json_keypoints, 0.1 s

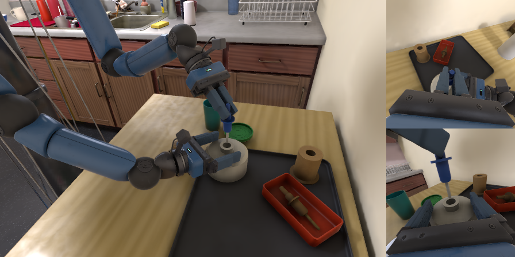R 646 91 91, 55 83 -10, 84 -55 0, 90. L 650 97 199, 71 -35 -61, -44 -90 0, 14. Base. Camera 820 -355 512, -41 69 -60, 88 47 -6
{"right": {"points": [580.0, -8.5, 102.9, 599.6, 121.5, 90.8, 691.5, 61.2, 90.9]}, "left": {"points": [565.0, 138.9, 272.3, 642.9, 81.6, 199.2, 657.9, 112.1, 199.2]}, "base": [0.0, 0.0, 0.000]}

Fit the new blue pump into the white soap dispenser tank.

{"right": {"points": [578.7, -8.7, 92.0, 598.1, 120.8, 75.1, 690.0, 60.3, 75.1]}, "left": {"points": [568.6, 139.0, 254.3, 647.7, 84.7, 181.0, 659.7, 109.1, 180.9]}, "base": [0.1, 0.0, 0.000]}
